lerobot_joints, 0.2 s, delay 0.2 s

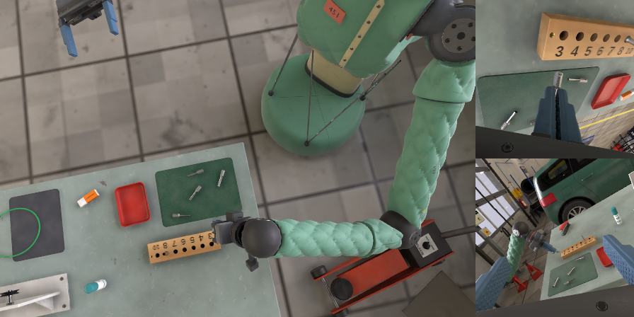R joints 3 66 23 123 -57 47 -14, 635 -430 326, 57 82 -7, 75 -56 -35, 110. L joints 52 27 -39 106 69 -93 -78, 793 42 89, 18 -50 -85, 66 -58 48, 2. Torso joints 551. Camera 783 105 1066, -17 -13 -98, -60 80 0
{"right_j1.pos": 2.6, "right_j2.pos": 65.6, "right_j3.pos": 23.2, "right_j4.pos": 122.6, "right_j5.pos": -56.9, "right_j6.pos": 47.1, "right_j7.pos": -14.0, "right_grip.pos": 100, "left_j1.pos": 51.8, "left_j2.pos": 27.3, "left_j3.pos": -38.8, "left_j4.pos": 106.3, "left_j5.pos": 69.0, "left_j6.pos": -93.3, "left_j7.pos": -78.4, "left_grip.pos": 2, "t1.pos": 551.1}

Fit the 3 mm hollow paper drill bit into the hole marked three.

{"right_j1.pos": 2.6, "right_j2.pos": 65.6, "right_j3.pos": 23.3, "right_j4.pos": 122.6, "right_j5.pos": -56.9, "right_j6.pos": 47.1, "right_j7.pos": -14.0, "right_grip.pos": 100, "left_j1.pos": 49.2, "left_j2.pos": 26.0, "left_j3.pos": -34.1, "left_j4.pos": 103.8, "left_j5.pos": 72.0, "left_j6.pos": -91.4, "left_j7.pos": -66.7, "left_grip.pos": 0, "t1.pos": 551.1}
